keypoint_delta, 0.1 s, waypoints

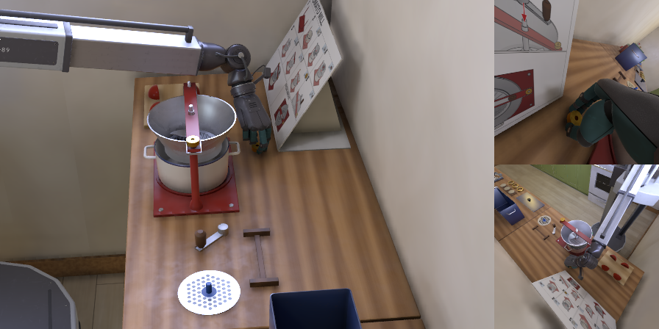R 28 1125 1667, -1 100 0, 45 0 -89, 21, tips 15 28 122, 24 62 123, 6 66 123, -8 30 73, -17 31 65. Base. Camera 1142, 0 58 81, 100 0 0

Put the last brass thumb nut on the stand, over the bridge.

R499480499508500489496500515t501509498i499495499m499496499r500498494l501500495 B500501500
